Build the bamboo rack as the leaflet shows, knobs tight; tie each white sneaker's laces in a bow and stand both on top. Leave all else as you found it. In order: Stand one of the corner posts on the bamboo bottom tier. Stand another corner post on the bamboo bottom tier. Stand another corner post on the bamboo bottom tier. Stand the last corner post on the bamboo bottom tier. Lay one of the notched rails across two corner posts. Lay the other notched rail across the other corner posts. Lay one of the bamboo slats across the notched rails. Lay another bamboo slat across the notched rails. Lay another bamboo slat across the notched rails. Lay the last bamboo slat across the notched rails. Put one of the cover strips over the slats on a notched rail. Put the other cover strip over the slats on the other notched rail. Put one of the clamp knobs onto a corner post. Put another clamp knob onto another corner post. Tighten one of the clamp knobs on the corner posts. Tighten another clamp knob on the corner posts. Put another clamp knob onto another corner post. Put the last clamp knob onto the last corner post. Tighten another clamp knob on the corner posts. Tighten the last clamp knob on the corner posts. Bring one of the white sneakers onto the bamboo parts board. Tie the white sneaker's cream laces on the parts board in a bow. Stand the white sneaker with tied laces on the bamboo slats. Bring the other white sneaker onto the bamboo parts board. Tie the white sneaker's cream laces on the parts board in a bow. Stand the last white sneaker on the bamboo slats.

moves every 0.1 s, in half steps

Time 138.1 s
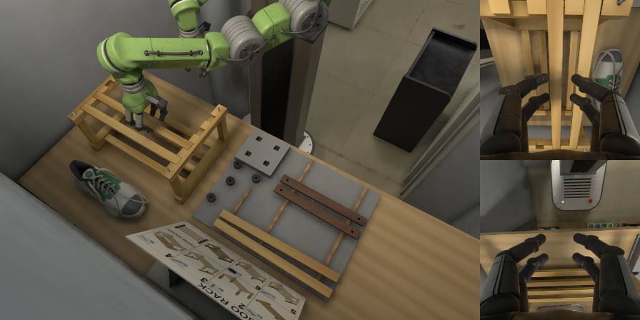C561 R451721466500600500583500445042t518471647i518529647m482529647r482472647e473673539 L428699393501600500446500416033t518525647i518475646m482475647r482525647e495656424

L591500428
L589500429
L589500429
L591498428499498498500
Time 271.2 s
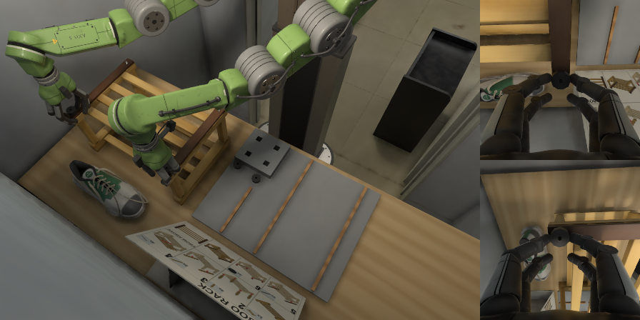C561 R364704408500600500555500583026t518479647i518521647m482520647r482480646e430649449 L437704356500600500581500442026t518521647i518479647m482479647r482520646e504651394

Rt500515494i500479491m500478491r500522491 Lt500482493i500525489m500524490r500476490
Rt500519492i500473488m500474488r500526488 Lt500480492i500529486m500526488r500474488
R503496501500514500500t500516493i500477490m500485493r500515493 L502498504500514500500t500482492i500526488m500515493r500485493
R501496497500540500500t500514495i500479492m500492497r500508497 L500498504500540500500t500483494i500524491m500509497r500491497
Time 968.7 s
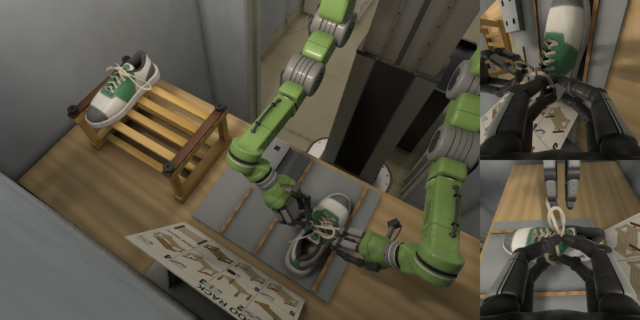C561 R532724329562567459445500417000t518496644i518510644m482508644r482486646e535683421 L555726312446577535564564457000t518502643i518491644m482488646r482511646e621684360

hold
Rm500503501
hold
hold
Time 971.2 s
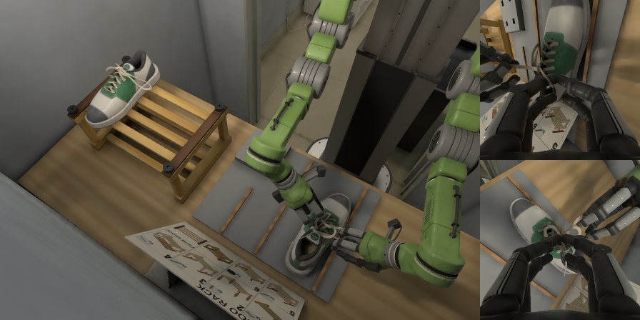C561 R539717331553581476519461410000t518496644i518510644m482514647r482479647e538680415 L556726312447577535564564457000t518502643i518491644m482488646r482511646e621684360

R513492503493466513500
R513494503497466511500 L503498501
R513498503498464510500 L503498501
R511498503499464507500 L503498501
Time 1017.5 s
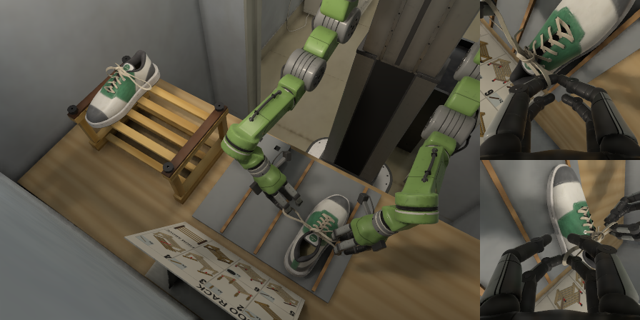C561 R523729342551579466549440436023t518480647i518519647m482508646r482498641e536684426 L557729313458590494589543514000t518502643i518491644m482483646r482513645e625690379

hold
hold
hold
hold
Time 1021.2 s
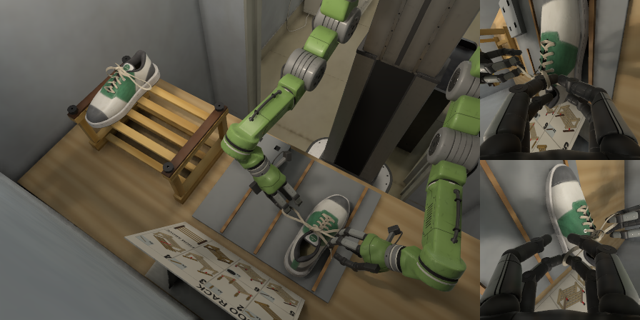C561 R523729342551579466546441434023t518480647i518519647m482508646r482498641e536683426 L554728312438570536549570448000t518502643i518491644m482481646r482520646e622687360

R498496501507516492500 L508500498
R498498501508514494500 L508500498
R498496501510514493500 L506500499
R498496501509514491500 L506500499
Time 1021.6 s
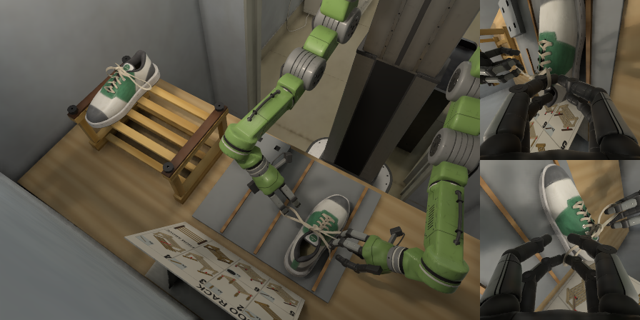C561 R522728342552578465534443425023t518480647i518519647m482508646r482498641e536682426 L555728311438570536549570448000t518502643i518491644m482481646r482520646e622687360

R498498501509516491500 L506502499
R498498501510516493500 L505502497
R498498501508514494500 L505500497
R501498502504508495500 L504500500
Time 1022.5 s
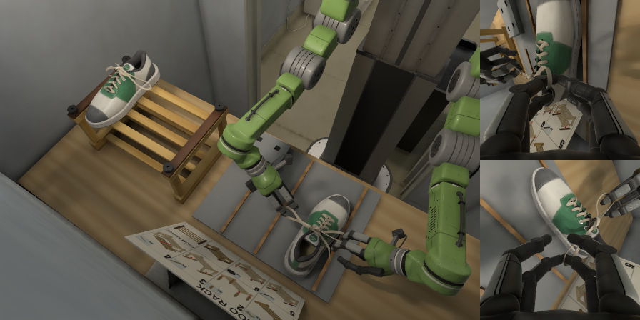C561 R522728341553577464520447418023t518480647i518519647m482508646r482498641e535681426 L556729310439570536550570449000t518502643i518491644m482481646r482520646e623687359

L505498504512480485500
L505498506516476483500
L503498505516474483500
L503498505515474481500
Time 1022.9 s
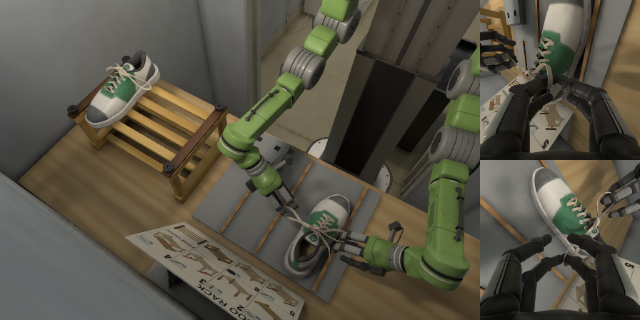C561 R522728341553577464520447418023t518480647i518519647m482508646r482498641e535681426 L557729310441573534564568465000t518502643i518491644m482481646r482520646e623686361

L505498504515476481500
L505498504516476483500
L503500505518476482500
L503500505518474482500
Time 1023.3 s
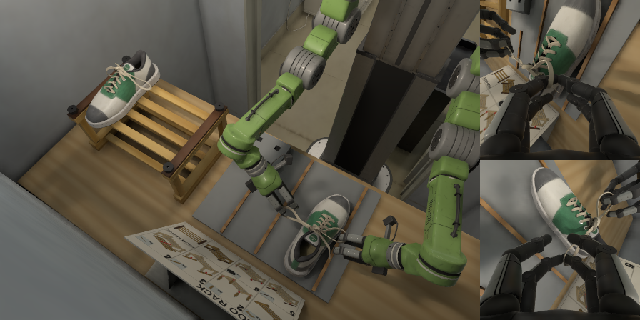C561 R522728341553577464520447418023t518480647i518519647m482508646r482498641e535681426 L558729311446577533578561486000t518502643i518491644m482481646r482520646e622684361

L505498504515474481500
L505500506515476481500
L503498505516476483500
L502498508514472484500
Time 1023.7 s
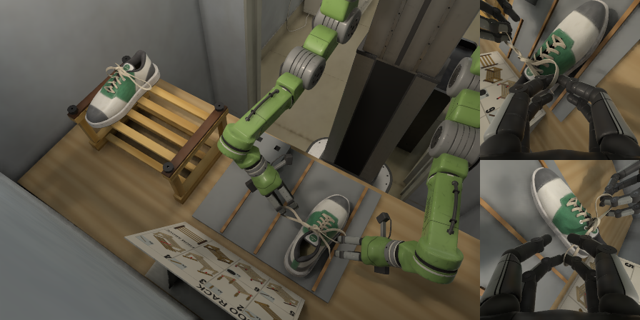C561 R522728341553577464520447418023t518480647i518519647m482508646r482498641e535681426 L558729312451581532587549510000t518502643i518491644m482481646r482520646e621682362

L503500510511470486500
L504500512511470486500
L503500510511472487500
L503500510511472487500
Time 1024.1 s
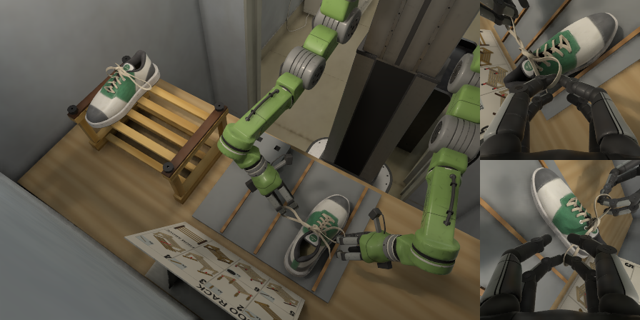C561 R522728342553577464520447418023t518480647i518519647m482508646r482498641e535681426 L559730313453584529587538533000t518502643i518491644m482481646r482520646e622681365

L503502510511470486500
L503500510511470486500
L503500510511470486500
L503500510511470487500
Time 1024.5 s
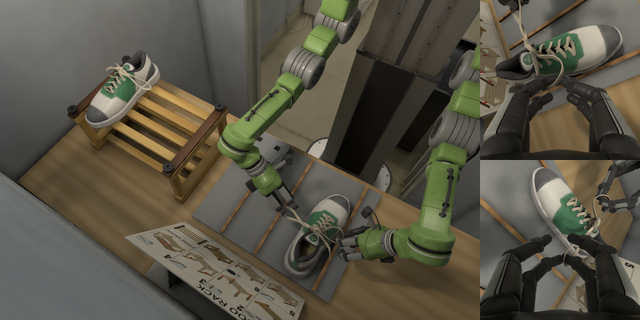C561 R522728341553577464520447418023t518480647i518519647m482508646r482498641e535681425 L559730315456586525580525554000t518502643i518491644m482481646r482520646e622680368

L503502510511472487500
L501500506507482492500
hold
L501498502
hold
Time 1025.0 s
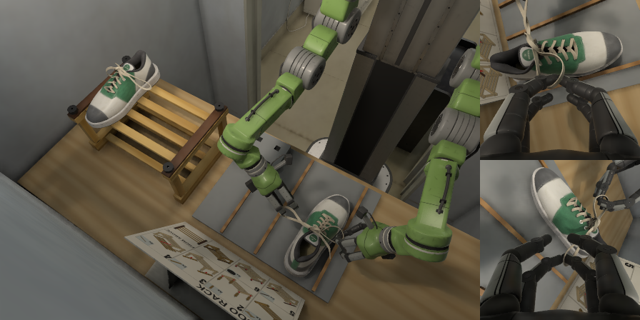C561 R522728341553577464520447418023t518480647i518519647m482508646r482498641e535681425 L560730316458587524575518564000t518502643i518491644m482481646r482520646e622680369

Lt501513504i500496502
Lt501521504
hold
Lt500510501
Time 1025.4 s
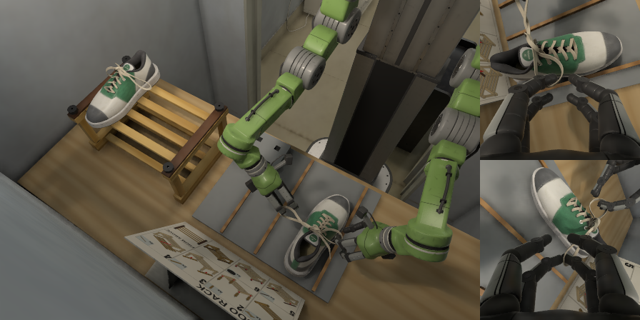C561 R522728341553577464520447418023t518480647i518519647m482508646r482498641e535681426 L560730316458587524575519563018t519522647i518488646m482481646r482520646e622680369

hold
hold
hold
hold
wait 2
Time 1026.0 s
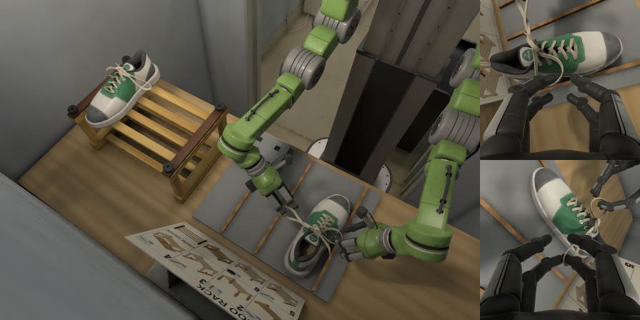C561 R522728341553577464520447418023t518480647i518519647m482508646r482498641e535681426 L560730316458587524575519563020t519523647i518487646m482481646r482520646e622680369

L498496505503488496500e499504503
L498494510506476495500
L497494513508472494500
L497494513508472494500
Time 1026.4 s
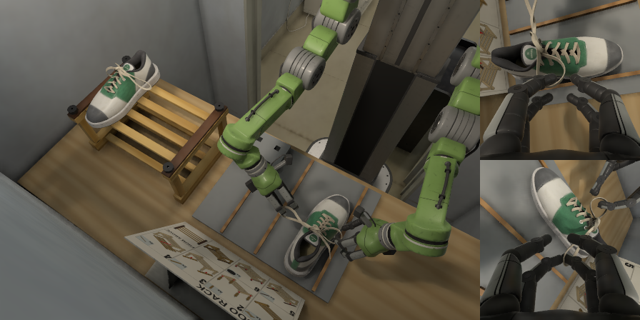C561 R522728341553577464520447418023t518480647i518519647m482508646r482498641e535681426 L559730317458588522566514574020t519523647i518487646m482481646r482520646e623680371

L498494510508472494500
L498494510508470494500
L497494511508470494500
L497494511506472495500
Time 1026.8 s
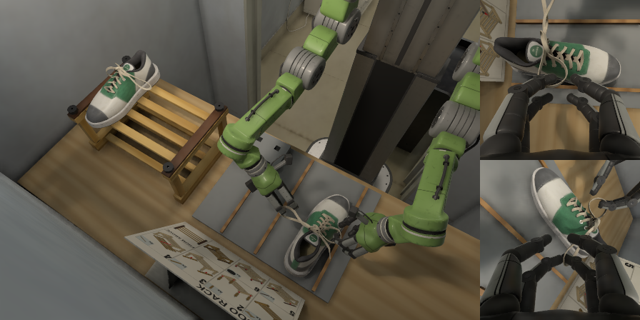C561 R522728341553577464520447418023t518480647i518519647m482508646r482498641e535681425 L558728319458589518549506587020t519523647i518487646m482481646r482520646e624679374

L497494513506472495500
L498494510506474495500
L499496507504484495500
hold
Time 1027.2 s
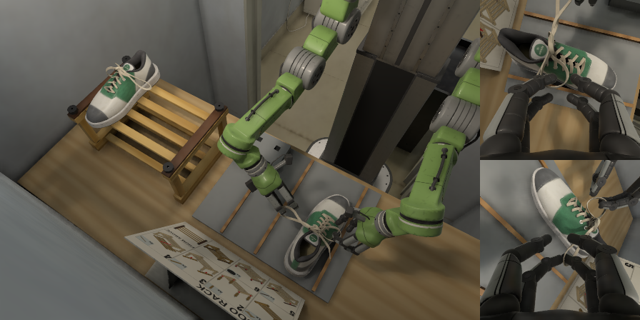C561 R522728342553577464520447418023t518480647i518519647m482508646r482498641e535681425 L558728321459590514534501594020t519523647i518487646m482481646r482520646e625679377

L501498502
L500498500500500500500
L501498502
L502500504500498500500
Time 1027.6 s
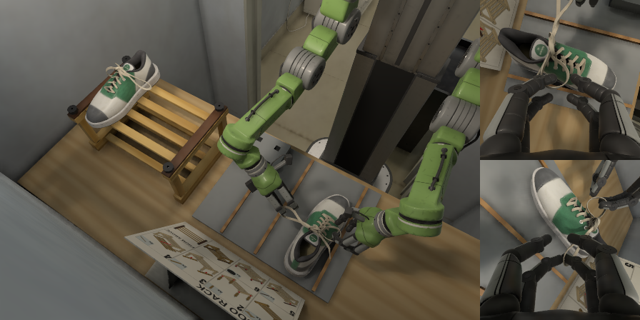C561 R522728341553577464520447418023t518480647i518519647m482508646r482498641e535681425 L558728320459590515534500594020t519523647i518487646m482481646r482520646e624678377

L499504507501494502500
L495506512499488503500
L494510514499484503500
L494510514499482503500
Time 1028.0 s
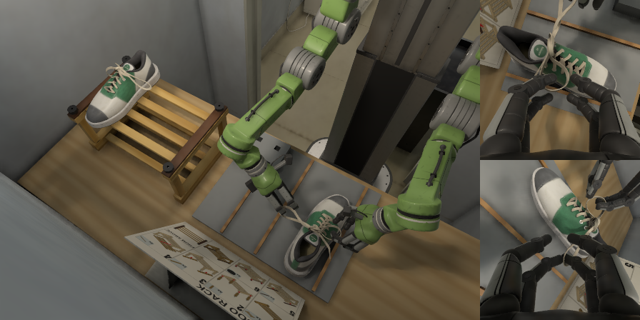C561 R522728341553577464520447418023t518480647i518519647m482508646r482498641e535681425 L557729322457589511526500596020t519523647i518487646m482481646r482520646e626680380

L493510513502482504500
L491510514502484504500
L492512515499484503500
L494510514499484503500
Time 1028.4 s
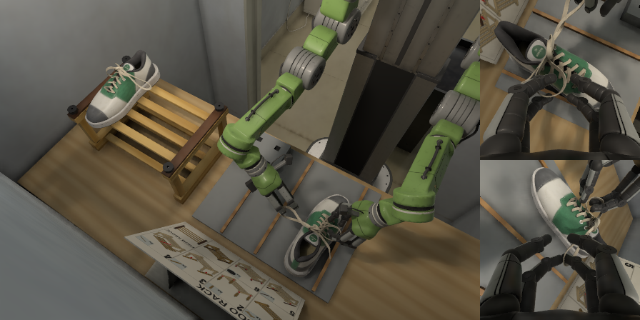C561 R522728341553577464520447418023t518480647i518519647m482508646r482498641e535681425 L555731324454589507516500599020t519523647i518487646m482481646r482520646e628682384

hold
hold
hold
L500502504
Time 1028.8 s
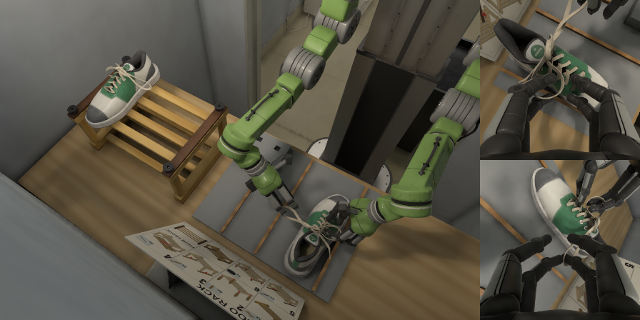C561 R522728342553577464520447418023t518480647i518519647m482508646r482498641e535681425 L554732326453588505510500599020t519523647i518487646m482481646r482520646e629682385

L497506508
hold
Li500500501
Li500500502
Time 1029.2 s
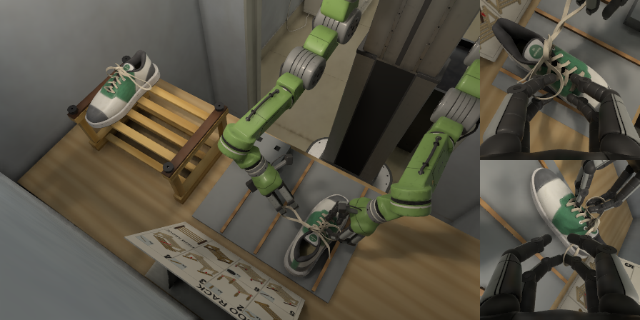C561 R522728341553577464521447418023t518480647i518519647m482508646r482498641e535681425 L554733326453588504510500600020t519523647i518487646m482481646r482520646e629682386

hold
Lt500491499i500499501
Lt500477494i500501500
Lt500477493i500517492
Lt500482494i500517493
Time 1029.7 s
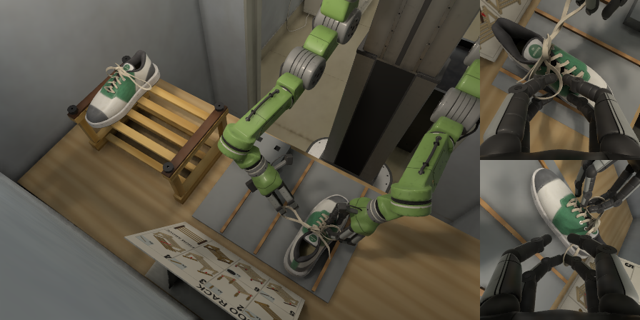C561 R522728341553577464520447418023t518480647i518519647m482508646r482498641e535681425 L554733326453588504510500600007t519510645i518487647m482481646r482520646e629682386

Lt500477490
Lt499477489
Lt499477488i500517493
Li500518492
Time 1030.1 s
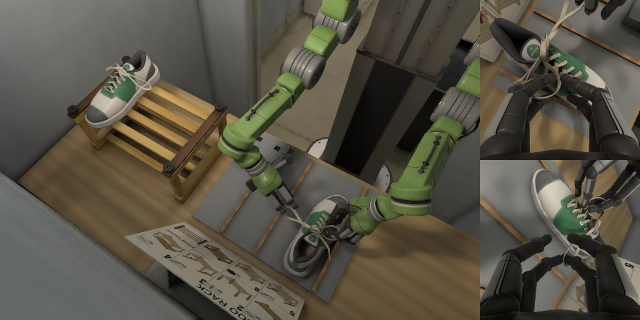C561 R522728342553577464520447418023t518480647i518519647m482508646r482498641e535681425 L554733327453588504510500599005t519507646i518486647m482481646r482520646e629682386

hold
R500500500 Li500519492
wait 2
L500500500
L500498500
hold
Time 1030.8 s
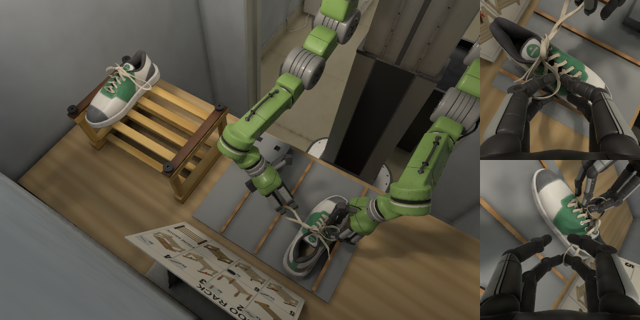C561 R522728341553577464520447418023t518480647i518519647m482508646r482498641e535682425 L554732326453588504510500599005t518506646i518485647m482481646r482520646e629682386

hold
hold
hold
Li500518492
Lt501499498i500515493
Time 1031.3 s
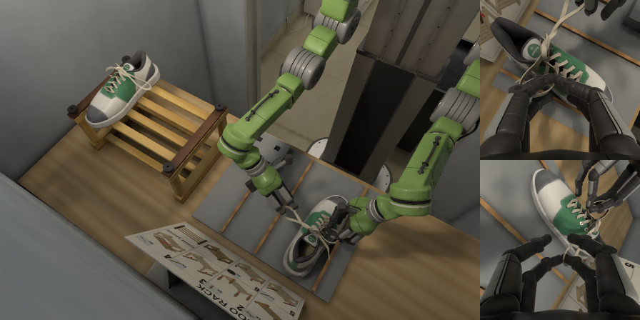C561 R522728341553577464520447418023t518480647i518519647m482508646r482498641e535682425 L554732326453588505510500599000t518498641i518487647m482481646r482520646e629682386

Li500517492
hold
Li500516493
Lt500497499
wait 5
L501496497500506500500
L502492490500514500500
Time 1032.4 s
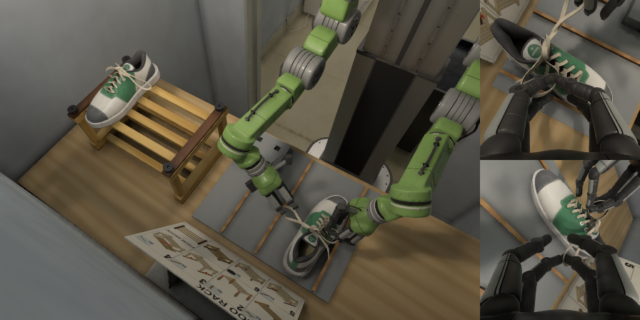C561 R522728341553577464520447418023t518480647i518519647m482508646r482498641e535682425 L554732326453588506513500599000t518499641i518488647m482481646r482520646e629682385

L502488486500520500500
L503488487500518500500
L503492494500512500500
hold
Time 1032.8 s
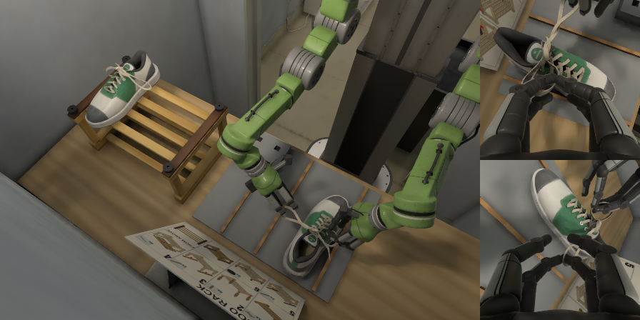C561 R522728341553577464520447418023t518480647i518519647m482508646r482498641e535682425 L554730323454588511524500597000t518499641i518488647m482481646r482520646e626681381

hold
L501498497502504508500
L502498490504510516500
L503500487505514518500
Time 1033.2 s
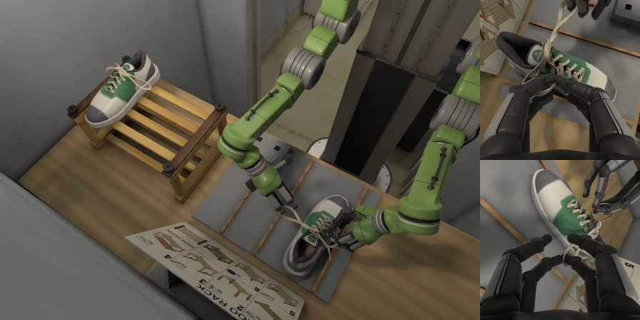C561 R522728342553577464520447418023t518480647i518519647m482508646r482498641e535682425 L554730322448584515528500596000t518499641i518488647m482481646r482520646e626681379

L501498488505514518500
L496500493506510515500
L493500499504508512500
L490500503503506510500
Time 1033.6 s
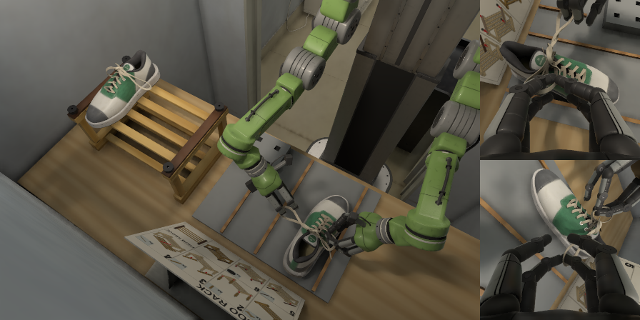C561 R522728341553577464520447418023t518480647i518519647m482508646r482498641e535682425 L553730321442578522536500593000t518499641i518488647m482481646r482520646e626681376

L491500505502504508500
L495500503
hold
hold
hold
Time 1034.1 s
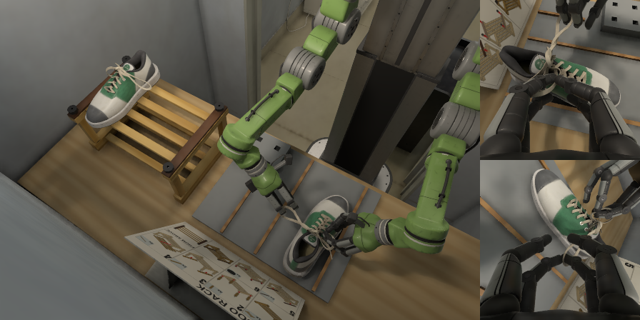C561 R522728341553577464520447418023t518480647i518519647m482508646r482497641e535682425 L552730321440577523537500593000t518499641i518488647m482481646r482520646e626682375

R504490487507502501500 L500498504500496500500
R506482472514506502500 L499498507500492500500
R508478464516506501500 L500500509500492500500
R509478466516506501500 L502500508500492500500
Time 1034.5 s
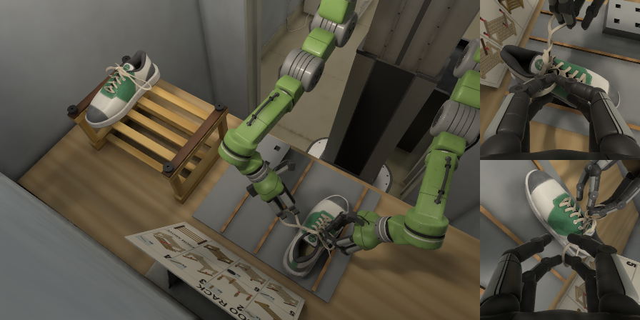C561 R522726337552579469518454413023t518480647i518519647m482508645r482497641e533678420 L551730322439577521533500595000t518499641i518488647m482481646r482520646e626682377

R511480465515506503500 L501500506500490500500
R511482465516506505500 L499500507500490500500
R515486463515504503500 L500500509500490500500
R514488461515504503500 L500500509498490501500
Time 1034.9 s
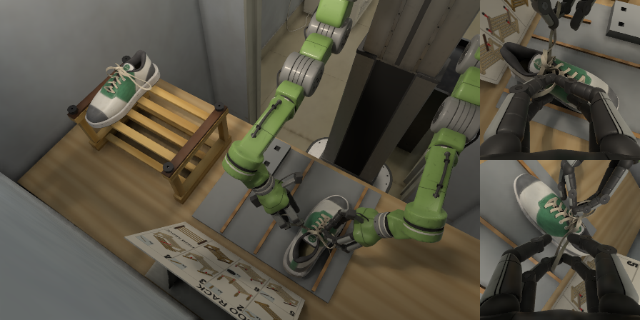C561 R524722330550583476516464408023t518480647i518519647m482508645r482497641e532672410 L551730323438577517527500596000t518499641i518488647m482481646r482520646e628683380

R515492463516504505500 L502500508498490501500
R517494462514502506500 L500500509500492500500
R519496463512502505500 L499500507500492500500
R516498465512502505500 L499498507501492502500
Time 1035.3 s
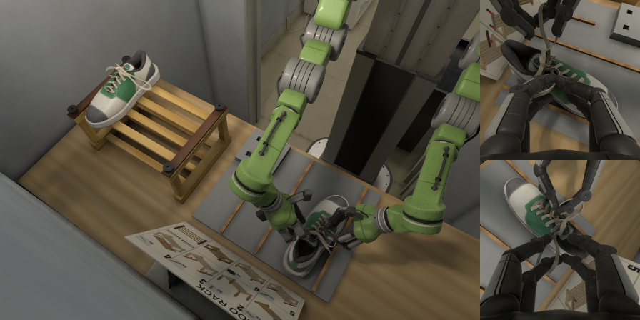C561 R528721320547587486515476404023t518480647i518519647m482508645r482497641e531666400 L551731324437577512519500598000t518499641i518488647m482481646r482520646e630684384

R510498479 L501498506501494502500
hold
hold
R500498504500500500500 Lr500500501
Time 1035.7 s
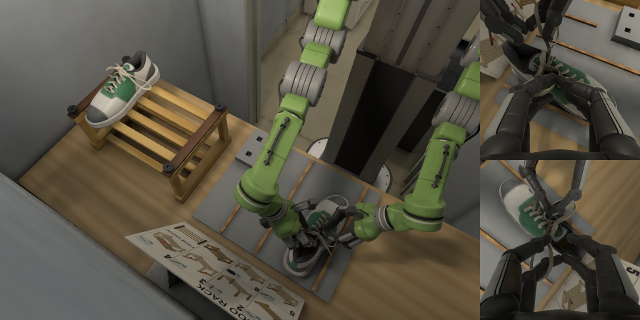C561 R529721318546588489515480403023t518480647i518519647m482508645r482497641e531664396 L551731325436576511517500599000t518499641i518488647m482481646r482519646e630684385

Lr500501501
Lr500501502
R500500504500502500500 L501500502r500502502
R498500514502512495500e499514516 L508496503500504500500r500503501
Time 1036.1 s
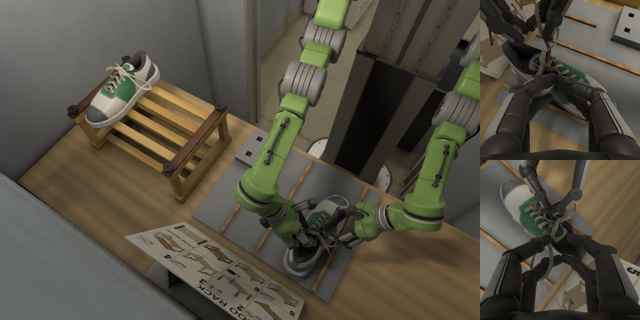C561 R529722318546588489514480403023t518480647i518519647m482508645r482497641e531664396 L551730325436576511517500599000t518499641i518488647m482481646r482519647e630684385

R498500526503524489500e499526532 L515494503500508500500
R497498533504530487500e498526539 L517488502500512500500r500501499e499500489
R496498536506530486500e499522541 L519486502499514498500r500499499e497498486
R498500535505530484500 L517484498500516500500e494496480
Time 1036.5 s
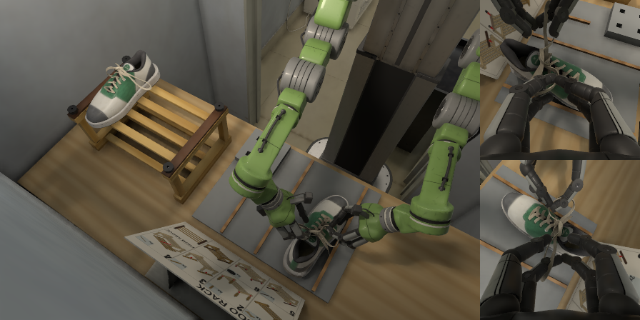C561 R528721323550584482493483402023t518480647i518519647m482508645r482497641e531669404 L555729325438577516524500597000t518499641i518488647m482481646r482521647e630683383

R499500532505530484500 L512482494500518500500
R499502532506530486500 L511484490500522500500
R497500533506530486500 L508482489500522500500
R497500533506530486500 L505482488500522500500
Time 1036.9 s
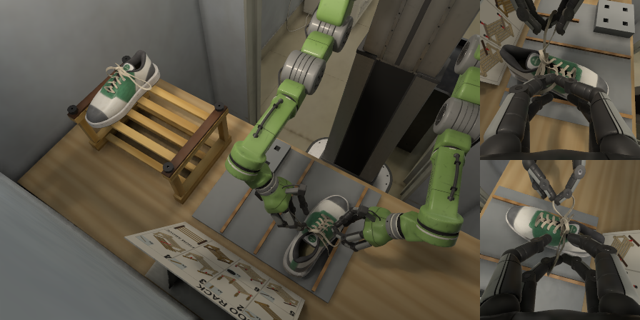C561 R528722330554580473470488405023t518480647i518519647m482508645r482497641e533672414 L557725323440576525538500592000t518499641i518488647m482481646r482520647e628681377

R497500533505530484500 L504480487500524500500
R500500534505530484500 L504480487499524498500
R499502532506528486500 L505482488499522498500
R499500521504516491500 L503488494500514500500
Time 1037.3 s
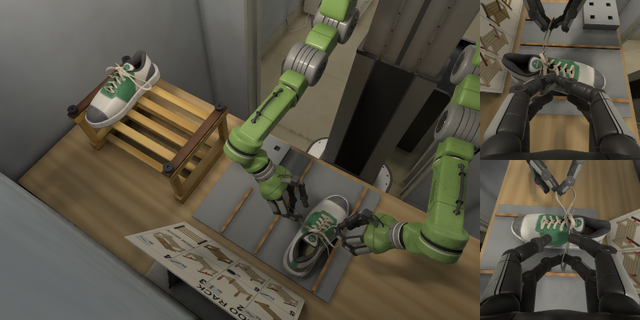C561 R527722336555575464449496414023t518480647i518519647m482508645r482497641e536674423 L558722320446577534553500585000t518499641i518488647m482481646r482520647e625677369

hold
hold
R503500501500500500500
hold
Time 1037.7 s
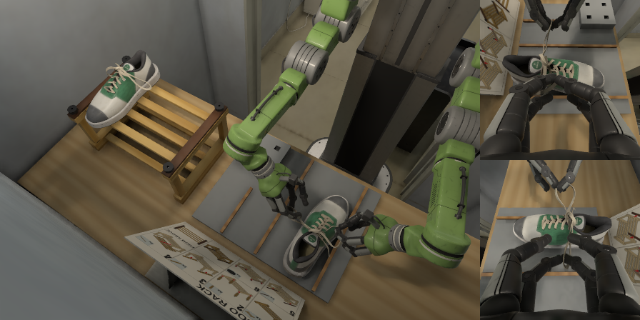C561 R527722337556574463447498415023t518480647i518519647m482508645r482497641e536675424 L558721320446576535555500583000t518499641i518488647m482481646r482520647e624676368

hold
hold
L502504495504500507500
L503510487509500513500
L502514483511500517500
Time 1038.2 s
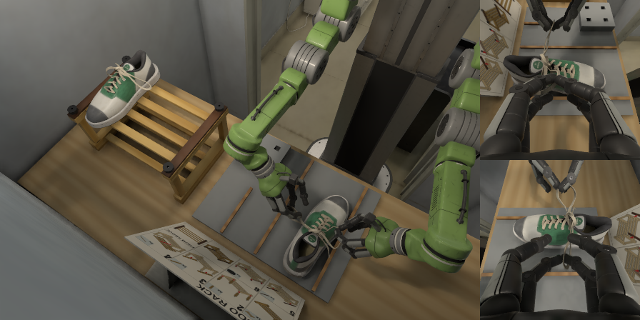C561 R527722337556574463447498415023t518480647i518519647m482508645r482497641e536675424 L558722319443573538555500583000t518499641i518488647m482481646r482520647e624677366

L502514483511500517500
L502514483511502517500
L502512486512504519500
L498514488512506519500
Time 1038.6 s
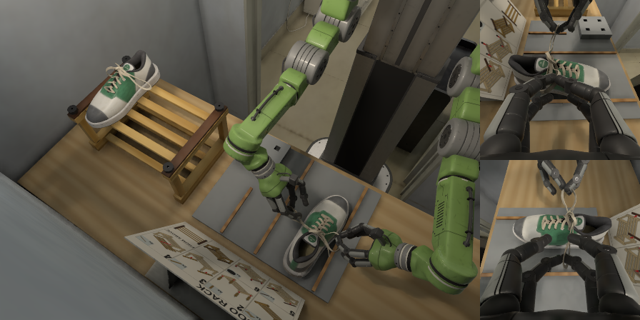C561 R527722337556574463447498415023t518480647i518519647m482508645r482497641e536675424 L558725315435561545557500582000t518499641i518488647m482481646r482520647e624677359

L496516488511508517500
L495516487510510515500
L495516487513510516500
L495516487513510516500
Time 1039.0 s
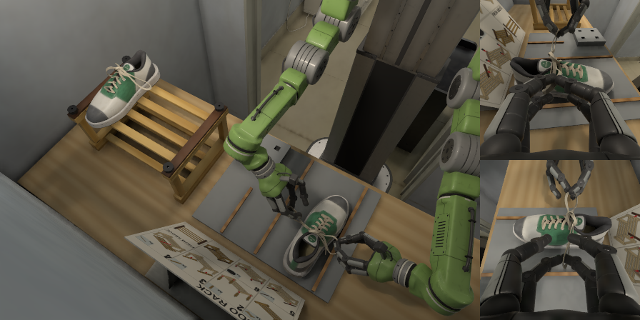C561 R527722337556574463447498415023t518480647i518519647m482508645r482497641e536675424 L557728312432550554562500578000t518499641i518488647m482481646r482520647e622676349

L496514488510510515500
L497508495505506509500
hold
L502498504
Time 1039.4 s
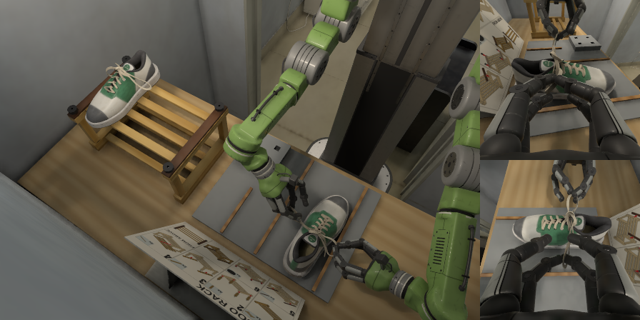C561 R527722337556574463447498415023t518480647i518519647m482508645r482497641e536675424 L556730310432540561566500575000t518499641i518488647m482481646r482520647e620675341

L502496504e502522504
hold
hold
L496500505
